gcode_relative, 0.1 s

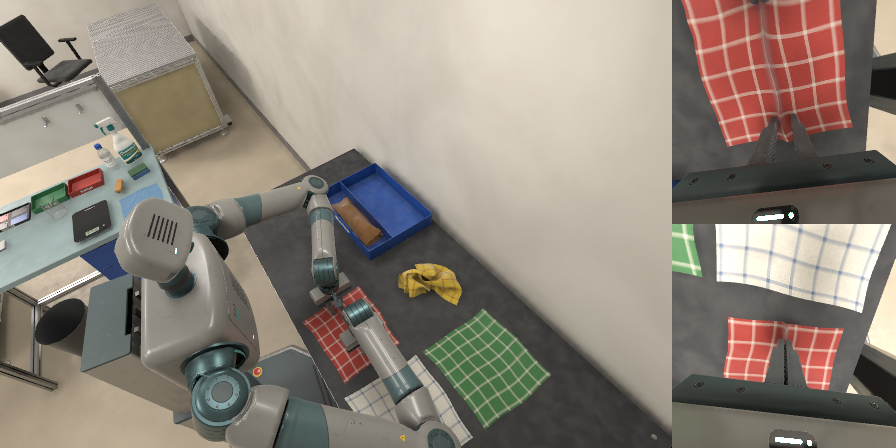R 404 -110 29, 0 0 -100, -98 -17 0, 2. L 367 70 13, 0 0 -100, -98 -18 0, 25. Base. Camera 320 -497 1150, 12 63 -77, 93 -35 -13

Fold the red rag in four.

T1 G91 G1 X0.0 Y0.0 Z0.0 A0.0 B0.0 C0.0 S0.0
T2 G91 G1 X0.0 Y0.0 Z0.0 A0.0 B-0.1 C-0.2 S19.0
